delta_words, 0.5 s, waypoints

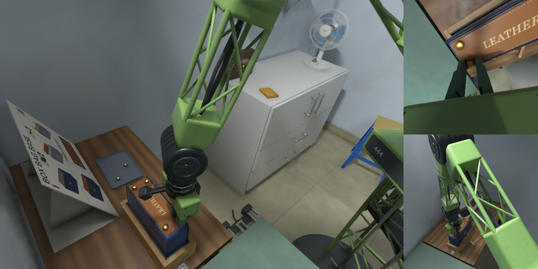R -6 582 372, 0 100 0, -48 0 88, 21. Base. Camera 730, 6 62 78, 100 -9 0

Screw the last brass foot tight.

R ccw 46 B500500500
